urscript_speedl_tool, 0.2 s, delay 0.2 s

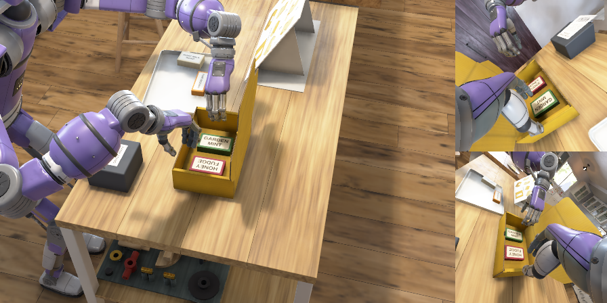R -108 927 900, 16 99 -3, 67 -9 74, 29, tips 15 25 125, 21 69 125, 4 69 126, -12 69 122. L -17 975 1096, 11 99 -2, 21 0 98, 66, tips 15 -6 124, 21 -87 126, 4 -88 125, -12 -88 122. Base. Camera 1088, 1 72 69, 100 -1 0

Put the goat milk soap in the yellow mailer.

speedl(in_tool([0.000, 0.000, 0.000, 0.00, 0.00, 0.00]), a=5) # right
rq_move(179) # right
set_thumb([0.000, 0.000, 0.000]) # right
set_index([0.000, 0.000, 0.000]) # right
set_middle([0.000, 0.000, 0.000]) # right
set_ring([0.000, 0.000, 0.000]) # right
speedl(in_tool([0.060, 0.243, -0.017, 0.02, -0.02, 0.04]), a=5) # left
rq_move(79) # left
set_thumb([0.000, 0.000, 0.000]) # left
set_index([0.000, 0.000, 0.000]) # left
set_middle([0.000, 0.000, 0.000]) # left
set_ring([0.000, 0.000, 0.000]) # left
set_base([0.000, 0.000, 0.00])
